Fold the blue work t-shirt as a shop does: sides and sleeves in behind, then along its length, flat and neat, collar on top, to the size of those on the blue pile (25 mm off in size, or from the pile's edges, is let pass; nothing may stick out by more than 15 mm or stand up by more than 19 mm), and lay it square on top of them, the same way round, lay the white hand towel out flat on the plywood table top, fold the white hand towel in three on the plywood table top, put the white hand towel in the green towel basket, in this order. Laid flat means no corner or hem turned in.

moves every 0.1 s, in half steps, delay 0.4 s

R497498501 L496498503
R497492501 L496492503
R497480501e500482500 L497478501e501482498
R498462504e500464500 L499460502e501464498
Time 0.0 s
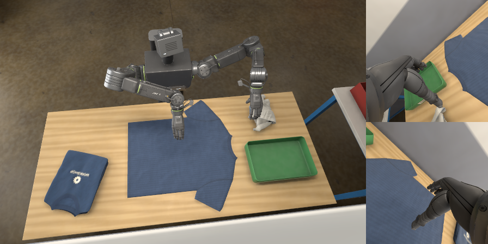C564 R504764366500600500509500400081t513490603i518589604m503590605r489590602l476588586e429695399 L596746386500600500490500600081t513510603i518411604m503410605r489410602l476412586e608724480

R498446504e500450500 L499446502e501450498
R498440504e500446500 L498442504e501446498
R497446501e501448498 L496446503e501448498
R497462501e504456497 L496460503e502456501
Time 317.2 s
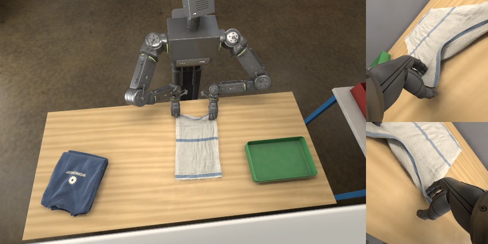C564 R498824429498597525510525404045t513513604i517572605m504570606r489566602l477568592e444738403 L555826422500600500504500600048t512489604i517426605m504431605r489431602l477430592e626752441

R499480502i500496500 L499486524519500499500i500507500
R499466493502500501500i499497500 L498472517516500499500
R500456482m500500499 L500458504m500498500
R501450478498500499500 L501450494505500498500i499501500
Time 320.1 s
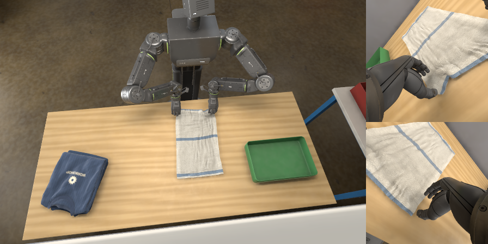C564 R500813426497597526509526404040t513513604i517565606m504565605r489566602l477568592e444731400 L552814429499598519499481598045t512489604i518432606m504432605r489431602l477430592e615733419

R503536506 L497536510
R500534504 L500534504
R499524502 L508522506
L517512507
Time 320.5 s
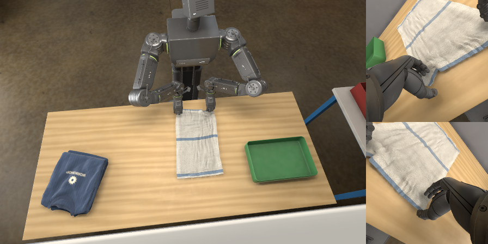C564 R503819431497597526509526404040t513513604i517565606m504565605r489566602l477568592e453735399 L550819436497597525491475596045t512489604i518432606m504432605r489431602l477430592e605735414

Ri500500499 L525504509
L527502510e530500516
R497500501m500501501 L528500511e536502521
Ri501501500 L528500511e541504526
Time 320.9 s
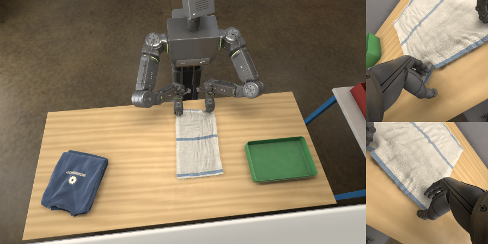C564 R503824431497597526509526404040t513513604i517565606m504565605r489566602l477568592e454738400 L550824436497597526491474596045t512489604i518432606m504432605r489431602l477430592e605737415

R496500503m499501501 L528500511m500499500e541502526
R496498503 L527500510e540502528
R497488501m499502500 L521490507i499499499e537496524
R499474497 L514476499m499499501e535490523
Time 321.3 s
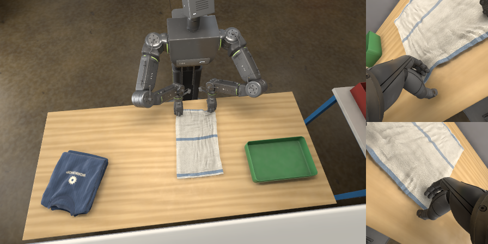C564 R503825431497597526509526404039t513513604i517565605m504565605r489566602l477568592e454738400 L554824438497597525491474596044t512489604i518432605m504432605r489431602l477430592e610737418

R499454481498500499500 L508454477498500499500e541478524
R495436466m501500500 L506436458494500499500e543460518
R493424453i499500500m501499500 L506424442492500498500i500500501m500501500
R493424453498500499500e471418491 L504424441491500500500
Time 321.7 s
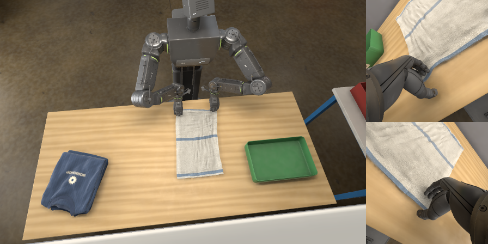C564 R503824431497597526509526404040t513513604i518566605m503566605r489566602l477568592e453737399 L558824439497597526491474596045t512489604i518432605m504432605r489431602l477430592e617737422

R495446466e482440495 L502444458494500499500
hold
hold
hold
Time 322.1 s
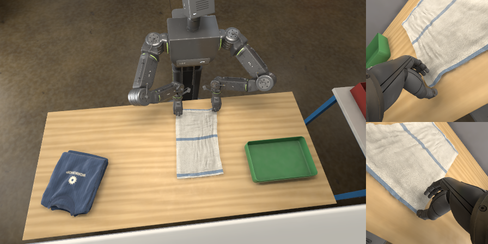C564 R502812424498597525509525404040t513513604i517566605m504566605r489566602l477568592e448725397 L560812430498598522491478597045t512489604i517431605m503432606r489431602l477430592e623729424

R499498502
hold
R497500501 L499500502
Re502500501 L500502500e497500501
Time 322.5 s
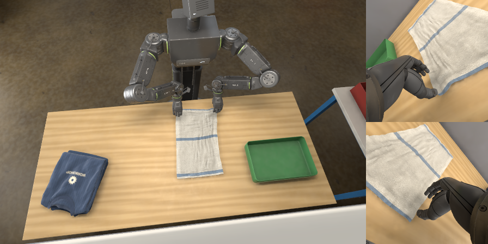C564 R502808422498597525509525404040t513513604i517566605m504566605r489566602l477568592e447721397 L560808427498598521491479597045t512489604i517432606m503432606r489431602l477430592e624726424

R499502502e504498502 Le497494501
Re506494501 Le495490502
Re507490504 Le491486500
Re509488505 Le489484499
Re509488505 Le488482501
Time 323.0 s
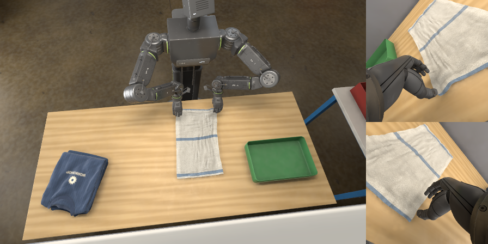C564 R502808422498597525509525404040t513513604i517566605m504566605r489566602l477568592e447721397 L560808427498598521491479597045t512489604i517432606m503432606r489431602l477430592e624726424

Re508486506 Le488482501
Re508486506 Le488480501
Re508486506 Le487480502
R499498502e508486506 L498498504e490482502
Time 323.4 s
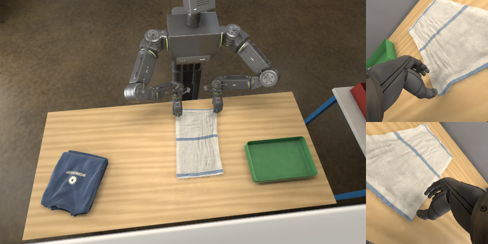C564 R502808422498597525509525404040t513513604i517566605m504566605r489566602l477568592e449719398 L560808427498598521491479597045t512489604i517432606m503432606r489431602l477430592e622723424

Re506488506 Le492484502
L499498502
hold
R499498502
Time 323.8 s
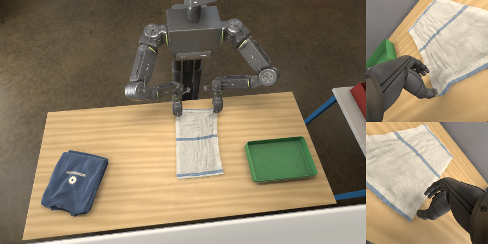C564 R502808422498597525509525404040t513513604i517566605m504566605r489566602l477568592e450717399 L560808427498598521491479597045t512489604i517432606m503432606r489431602l477430592e620720425

hold
hold
R498514508489496499500e495526513 L502512505491502500500t500499500m500501499r500503500l500502500e504518514
R495530513480494499500e489554526 L503528506485504499500t500493499i500503499m501503499e508540532
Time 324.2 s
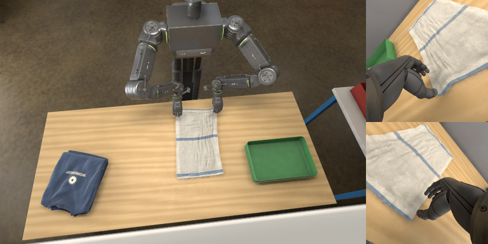C564 R502808422498597525509525404040t513513604i517566605m504566605r489566602l477568592e450716399 L560808427498598521491479597045t512489604i517432606m503432606r489431602l477430592e620719425

R494542520474492498500e491572534 L504542509478506499500t500498500i501502500r500502500l500501500e511556544
R503544529474490493500e506570531 L505544507476508499500t500494500i500503500m500502500l500501500e510558549
R530538541482490486500e443610585 L505540507479508498500t500502500i500501500e509550543
R508532520480492494500e372628652 L505532507482506500500t500502500e505540537
R478528502478496502500e366606655 L503526506487504500500e504532531
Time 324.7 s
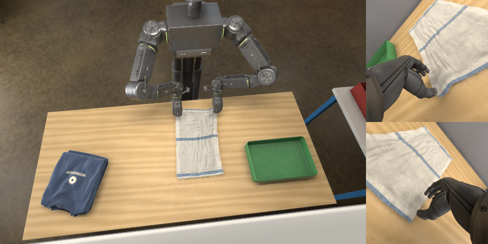C564 R501812423498599516512517402040t513513604i517566605m504566605r489566602l477568592e449722402 L560812427499599514493486599039t513485604i517434605m504434605r489434602l477432592e620724429

R457530491477498506500e412562614 L501526507487504500500m500499500e502530530
R474536498481498501500e462538572 L500534504487502500500e500536534
R491540500487498500500e486532552 L502540501488500501500e498538538
R499536502e495526540 L504538500e498534533
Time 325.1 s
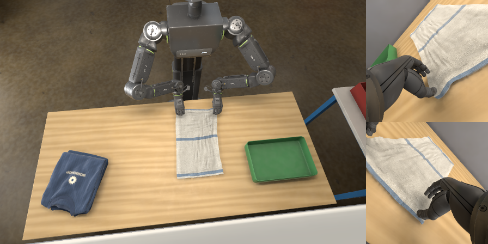C564 R504818426501600506517505402040t513513604i517566605m504566605r489566602l477568592e436741420 L562818428500600503497497600039t512487604i517435605m503435605r489434602l477432592e622732435

R499526502e497518528 L502526501e499524524
R499514502 L499514502498500499500
hold
R499502502498500499500 L499502502
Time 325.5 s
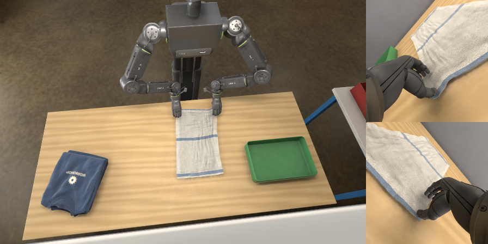C564 R501825425500600497518497402040t513513604i517566605m504566605r489566602l477568592e431747431 L562825428500600497497503600040t512487604i517435605m503434605r489434602l477432592e621738441

hold
Lt501500501
Rt500501500i500499500m500499500r500499500l500498500 Lt501499501m500501501r500501500
R500502500t500505500i500495500m500495500r500495500l500494500 L500500500t501495500i500505500m500504500r500505500l500504500
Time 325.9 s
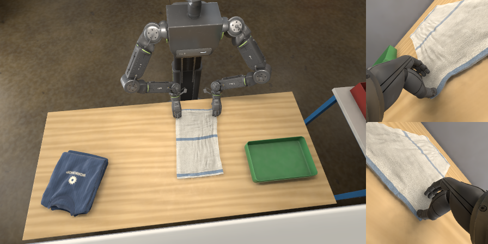C564 R501826425500600496518496402040t513513604i517566605m504566605r489566602l477568592e431748433 L562826428500600496497504600040t512487604i517435605m503434605r489434602l477432592e621739443

R499502497e496502507 L499500497m500505500e504502509
R501502494m500495500r500495500l500494500e493504512 L498502495m500505500r500505500l500504500e506504514
R499502493t500504500i500496500m500495500r500495500l500495500e493504514 L499502493t500496500i500504500m500505500r500505500l500504500e507506517
R501502494t500504500i500496500m500495500r500495500l500495500e496504512 L501500494i500504500m500505500r500505500l500504500e506504514
R501502494t500504500i500496500m500495500r500495500l500495500 L501500494t500496500i500504500m500505500r500505500l500504500e506504514
R502502492t500505500i500496500m500495500r500494500l500495500 L501502494t500495500i500504500m500505500r500505500l500505500e506504514
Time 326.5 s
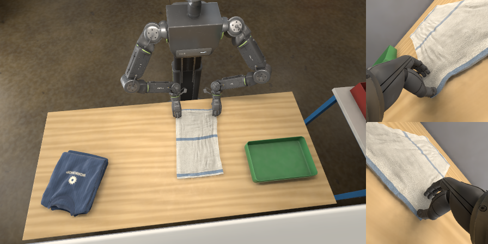C564 R501826425500600496518496402033t512515604i517562605m504561605r489562602l477562592e431748434 L562826427500600497497503600032t512484604i517439605m503438605r489438602l477436592e622739444

R502502492t500505500i500496500m500495500r500495500l500495500 L499502493i500504500m500505500r500505500l500505500e506506514
R502502492t500505500i500496500m500495500r500494500l500495500 L499502493t500495500i500504500m500505500r500505500l500505500e504506514
R501502494t501506500i500496500m500495500r500494500l500495500 L501502494t500494500i500504500m500505500r500506500l500506500e504504514
R499502493t501506500i500496500m500495500r500494500l500495500 L501500494t501494500i500504500m500505500r500506500l500506500e504504514
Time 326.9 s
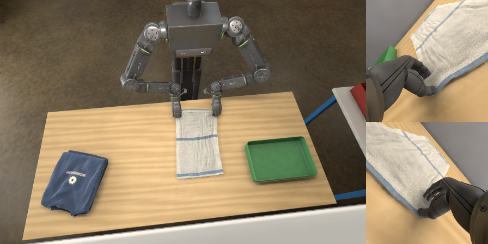C564 R501826424500600496518496402026t512518604i517557605m504555605r489555602l477555592e430749435 L562826426500600496497504600025t512482605i517444605m503444605r489445602l477441592e623740446

R502502492t501506500i500496500m500495500r500494500l500495500 L501500494t501494500i500504500m500505500r500506500l500506500e504504514
R502502492t500506500i500496500m500495500r500494500l501495500 L501502494t500494500i500504500m500505500r500506500l500506500e503504511
R502502492t500506500i500496501m500495500r500494500l501495500 L499502493t500493499i500504500m500505500r500506500l500506500
Rt500507500i500496501m500495500r500494499l500495500 Lt500496499i500505500m500506499r500506500l501506500
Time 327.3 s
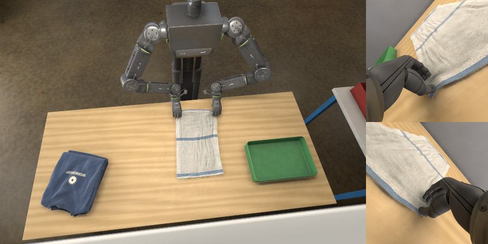C564 R501826423500600496518496402017t512521605i517552605m504551605r489549602l476550592e430749435 L562826425500600496497504600017t512478605i517448605m503450605r489451602l477448592e624741448

Rt500508499i500495500m500494499l500495500 Li500505500m500507499r501505499l501506500
Rt500504499i501493499m500494499l500497500 Li500506500m501507499
Ri501493498m500494499 Li500506499m501507499
Rt500507498i500496498m500499499 Li500506498r500501500
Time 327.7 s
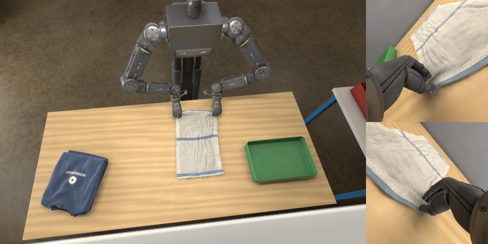C564 R501826421500600496518496402007t512526605i517546606m504545606r489541603l477543592e430748434 L562826424500600496497504600010t513476605i517453606m503454606r489458603l476456592e624741449

Rt502523492i498491496m500496497 Lt500486496i500506497m500505497
Rt504536483i498485492m501492495 Lt502471489i499513494m501508495
Rt506541476i498480489m501489494 Lt504460479i498519490m501511493
Lt505461478i498521489m501512493
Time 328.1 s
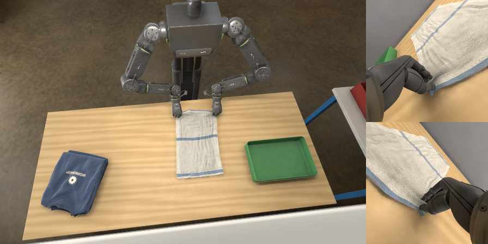C564 R501826421500600496518496402003t512525605i518542605m504541606r489538602l477540592e430748434 L562826423500600496497504600006t513477605i517458605m503458607r490461602l477460592e624741449

hold
Lm500513493
R499500502t506539477i498479489 L499500502i498522488m501514492
R501496498503500499500 L500496500502500501500
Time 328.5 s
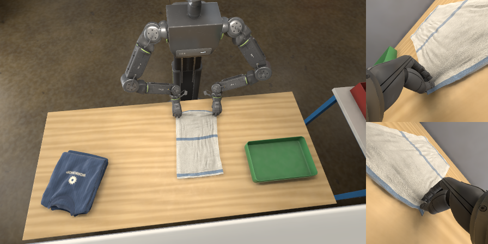C564 R501826421500600496518496402000t512530605i517542605m504542605r489538602l477540592e430748434 L562826423500600496497504600001t514471604i517458605m504458606r490462602l477460592e624741449

R500492496 L499492497t504462478
R501488494504500500500m501488493 L498488495504500500500i498522488
R500486496t506539476 L498486495504500500500
R500484496504500502500 L500484496504500500500
R499482493504500500500 L499484493504500500500i497524487
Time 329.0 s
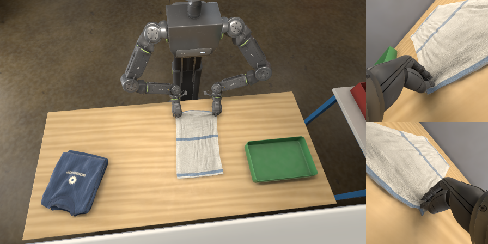C564 R501826421500600496518496402000t512530605i518542605m503542606r489538602l477540592e430748434 L562826423500600497497503600000t514471604i517458605m503459606r490462602l477460592e624741449

R499478484504502500500 L499480484504500500500
R498476474506502501500 L497476476504500500500
R498472470 L497472471506500501500m502513493
R497472467506500501500 L496470469506500501500
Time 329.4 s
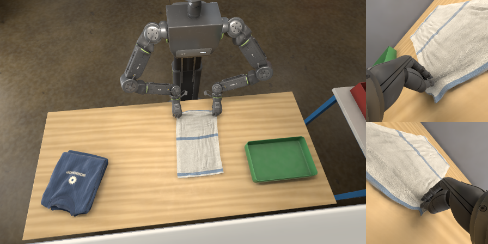C564 R501823420500600499518499402000t512530605i518542605m504542606r489538602l477540592e429747433 L562823422500600499497501600000t514469604i518457606m502460606r490462602l477460592e625739448

R499472468506502501500 L496470469506500501500t504463478
R499470468506502501500e495476475 L496470469505500498500
R498470470506502501500e497476476 L498472470505500498500
R497472467e497476476 L496472469504500500500
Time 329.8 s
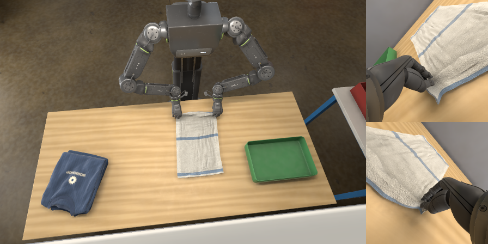C564 R501819415500600502517502402000t512530605i518542605m504542606r489538602l477540592e428744430 L561819418500600502497498600000t515469604i518457606m503460606r490462602l477460592e626736446

R498474465506500501500 L497474467506500501500e498476474
R498476461506502501500 L497476462506500501500
R499476459506502501500 L498476461506500501500
R497478458 L498478461504500500500
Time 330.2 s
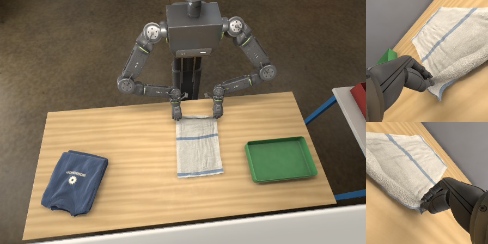C564 R501814409499600506517506402000t512530605i518542605m504542606r489538602l477540592e427740426 L561814412500600506497494600000t515469604i518457606m503460606r490462602l477460592e627733443

R499476459504502500500 L498476461504500500500
R497478458506502501500 L498476461505500498500
R499478459506502501500 L498478461507500499500
R497482458506502501500 L499480459
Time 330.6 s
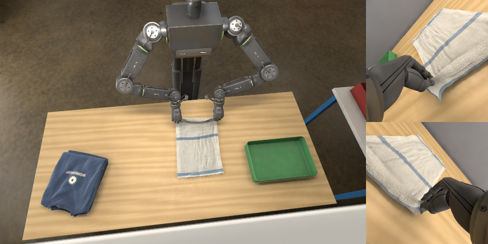C564 R501811403499600509516509402000t512530605i518542605m504542606r489538602l477540592e427736423 L561811406499600509497491600000t515469604i518457606m503460606r490462602l477460592e626729439

R498492461 L498492461504500500500
R498500461 L499502463e485490476
R497508462502502501500 L498510465502500501500
R499512463 L498512465502500501500
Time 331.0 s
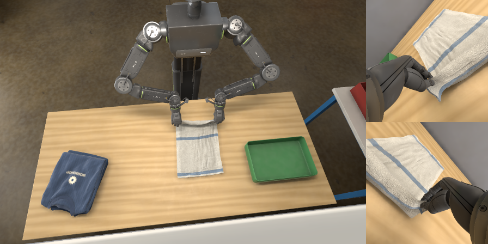C564 R500807396498599512515512402000t512530605i518542605m504542606r489538602l477540592e427733420 L560807399500599513497487599000t515469604i518457606m503460606r490462602l477460592e625727435

R499512463504502502500 L498512465504500500500
R499512463e516494483 L499512463
R497512462e516494483 L499512463
R498514465503502499500 L498514465502500501500
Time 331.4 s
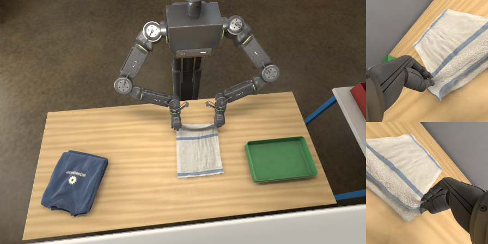C564 R500807389498599514514514402000t512530605i518542605m504542606r489538602l477540592e428732418 L560808393500599515497485599000t515469604i518457606m503460606r490462602l477460592e623725432

R498516470 L497516471
R500516475 L499516477
R498518478 L499518481
R499518481 L499518481
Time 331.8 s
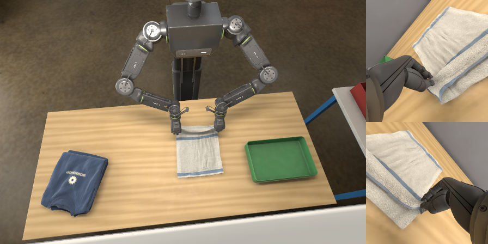C564 R500810382497599516513516402000t512530605i518542605m504542605r489538602l477540592e431731416 L560810386500599517497483599000t515469604i519457606m503460606r490462602l477460592e620726429

R499520481500502500500 L499520481
R499520481 L499520481
R499520481 L499520484
R499518484 L498518483
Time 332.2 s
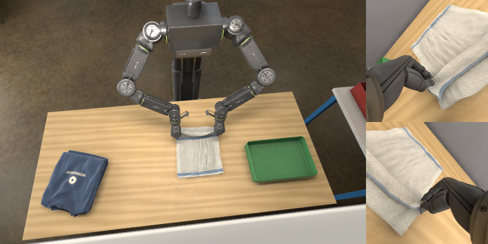C564 R500813378498599517512517402000t512530605i518542605m504542605r489538602l477540592e433732415 L560813382499598517497483598000t515469604i519457606m503460606r490462602l477460592e617727428

R499518486498502499500 L499518486
R498518490 L499518488
R498518492 L499518493
R499518493499502502500 L499518493
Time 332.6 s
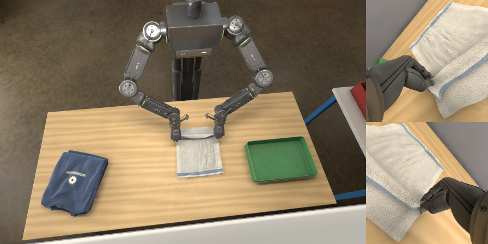C564 R500817374498598517512517402000t512530605i518542605m504542605r489538602l477540592e435734415 L559817378499598518497482598000t515469604i519457606m503460606r490462602l477460592e615729427

R498516490 L499518493
R499514493500502500500 L499514493
R498510495 L500510496
hold
